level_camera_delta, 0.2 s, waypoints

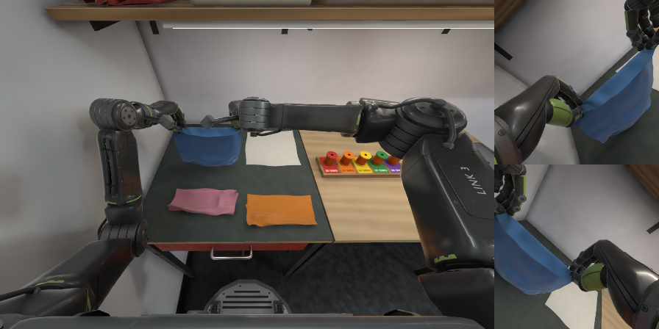R -37 357 481, -8 94 33, -23 -34 91, 0, tips 16 43 123, 22 55 125, 4 53 124, -12 49 122, -28 52 110. L -227 359 478, 8 94 32, -23 33 -91, 0, tips 16 -44 122, 21 -59 125, 4 -57 124, -13 -55 122, -28 -56 109. Base. Head 0 49. Camera 1414, 0 75 66, 100 0 0

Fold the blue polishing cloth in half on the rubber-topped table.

R500487497501500501500t501509497i499492497m500499499r500500500 L500487497502500500500t501494497i500506498m500501499r500500500l500500500 B500500500
